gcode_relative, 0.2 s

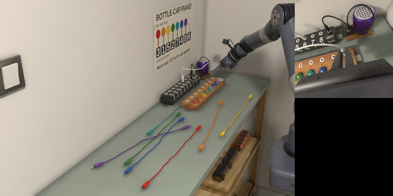R 557 -413 890, 70 -3 -71, -2 -100 2, 11. Base. Camera 30 1211 1467, 46 -80 -40, -87 -49 -2

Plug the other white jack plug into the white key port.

G91 G1 X0.4 Y0.5 Z0.2 A0.0 B0.0 C0.0 S0.0
